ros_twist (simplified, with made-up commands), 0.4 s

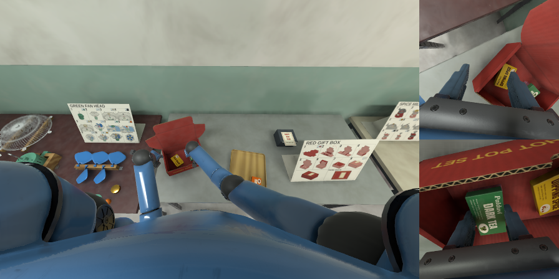R 529 153 42, 31 14 -94, -42 91 0, 51. L 408 337 151, 32 12 -94, 83 -51 22, 69. Base. Camera 99 5 911, 54 4 -84, 7 -100 0

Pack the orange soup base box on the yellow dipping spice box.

right_twist: {linear: {x: 0.000, y: -0.001, z: -0.003}, angular: {x: 0.00, y: 0.00, z: 0.00}}
right_gripper: {position: 0.066}
left_twist: {linear: {x: 0.000, y: 0.000, z: 0.000}, angular: {x: 0.00, y: 0.00, z: 0.00}}
left_gripper: {position: 0.069}
cmd_vel: {linear: {x: 0.000, y: 0.000}, angular: {z: 0.000}}
